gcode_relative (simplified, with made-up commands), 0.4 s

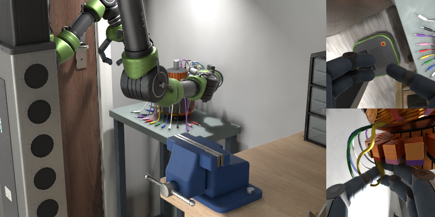R 588 127 177, 25 97 0, -96 25 13, 0, tips 0 -7 143, 12 7 146, -12 0 144. L 335 273 209, -18 8 -98, 86 -47 -19, 13, tips 0 16 130, 12 -14 131, -12 -14 131. Base. Camera -619 -1353 672, 55 77 -32, 81 -59 -1

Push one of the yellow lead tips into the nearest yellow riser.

T1 G91 G1 X0.3 Y0.6 Z-0.3 A0.0 B0.0 C0.0 S0.1
T1 M100 (thumb) 0.0 -1.3 2.8
T1 M100 (middle) 0.0 0.9 1.4
T2 G91 G1 X0.2 Y0.3 Z-0.1 A0.0 B0.0 C0.0 S13.4
M100 (base) -0.1 0.1 0.0
